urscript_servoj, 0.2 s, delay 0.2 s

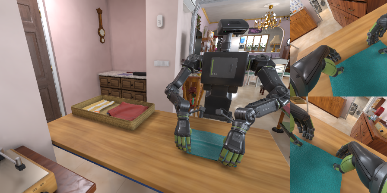R joints 44 21 -47 71 32 -49 36, 641 -108 824, 9 26 -96, 99 6 11, 28, tips 15 25 125, 21 68 126, 4 68 125, -13 69 121, -28 71 109. L joints 60 15 -70 59 43 -47 50, 649 40 824, -1 -25 -97, -100 5 0, 28, tips 15 -26 124, 21 -68 125, 4 -68 125, -13 -69 122, -27 -71 109. Torso joints 445. Base. Camera 1284 -21 1295, -85 -44 -31, -46 89 -1
servoj([0.7742, 0.3672, -0.8141, 1.2320, 0.5606, -0.8503, 0.6348]) # right
rq_move(179) # right
set_thumb([0.015, 0.025, 0.125]) # right
set_index([0.021, 0.068, 0.126]) # right
set_middle([0.004, 0.068, 0.125]) # right
set_ring([-0.013, 0.069, 0.121]) # right
set_little([-0.028, 0.071, 0.109]) # right
servoj([1.0449, 0.2627, -1.2281, 1.0266, 0.7537, -0.8220, 0.8721]) # left
rq_move(182) # left
set_thumb([0.015, -0.026, 0.124]) # left
set_index([0.021, -0.068, 0.125]) # left
set_middle([0.004, -0.068, 0.125]) # left
set_ring([-0.013, -0.069, 0.122]) # left
set_little([-0.027, -0.071, 0.109]) # left
set_torso([0.445])
set_base([0.000, 0.000, 0.0000])

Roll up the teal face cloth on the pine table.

servoj([0.8210, 0.3309, -0.8222, 1.1267, 0.6232, -0.8608, 0.5777]) # right
rq_move(180) # right
set_thumb([0.015, 0.024, 0.124]) # right
set_index([0.022, 0.069, 0.126]) # right
set_little([-0.028, 0.071, 0.110]) # right
servoj([1.0283, 0.2631, -1.2293, 1.0242, 0.7292, -0.7944, 0.8837]) # left
rq_move(181) # left
set_thumb([0.015, -0.025, 0.124]) # left
